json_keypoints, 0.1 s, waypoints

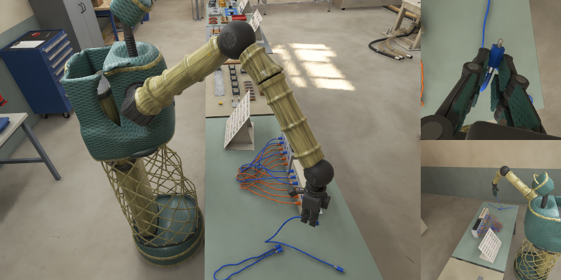R 678 -687 294, 6 -6 -100, -63 -78 1, 14. Base. Camera 307 -1196 1141, 4 76 -65, 99 -10 -5
{"arm": {"points": [671.1, -680.4, 413.2, 688.8, -673.8, 293.5, 667.1, -700.4, 293.7]}, "base": [0.0, 0.0, 0.000]}

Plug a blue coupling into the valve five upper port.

{"arm": {"points": [613.3, -653.9, 481.7, 624.6, -649.8, 361.9, 614.3, -667.4, 362.0]}, "base": [-0.1, 0.0, 0.000]}
